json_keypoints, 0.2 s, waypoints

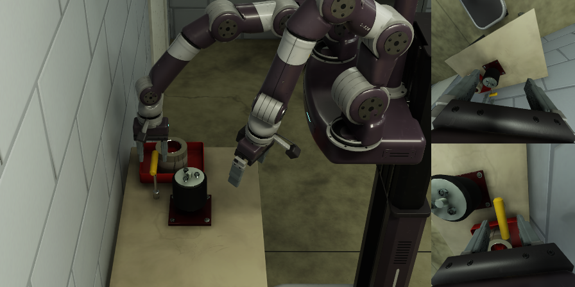R 566 -49 161, 0 0 -100, 100 1 0, 56. L 310 202 326, 18 -21 -96, 61 79 -6, 94. Base. Camera 385 1449 1367, 0 -79 -61, -100 0 0
{"right": {"points": [566.9, -49.5, 281.2, 528.5, -49.7, 161.3, 604.5, -49.0, 161.0]}, "left": {"points": [288.7, 227.6, 441.7, 344.7, 246.9, 322.8, 275.5, 156.7, 330.1]}, "base": [0.0, 0.0, 0.000]}

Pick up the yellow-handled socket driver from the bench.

{"right": {"points": [566.9, -49.0, 263.8, 528.7, -49.2, 143.9, 604.7, -48.5, 143.8]}, "left": {"points": [288.8, 227.5, 441.7, 344.8, 246.8, 322.8, 275.5, 156.6, 330.1]}, "base": [0.0, -0.1, 0.000]}
